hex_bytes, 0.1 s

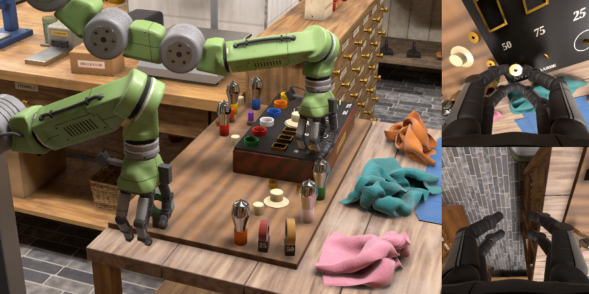R -136 669 1073, 0 100 0, 38 0 92, 40, tips 18 -28 146, 18 28 146, -18 28 146, -18 -28 146. L 228 718 1502, 5 100 -5, 69 0 72, 16, tips 18 16 146, 18 -16 146, -18 -5 145, -18 5 145. Base. Camera 821, 0 43 90, 100 0 0

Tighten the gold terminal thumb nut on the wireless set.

800800800800800800AE98008008008008008008008008008008008008017CE801831803A93FEA800800800800800800800800800800800800800800800
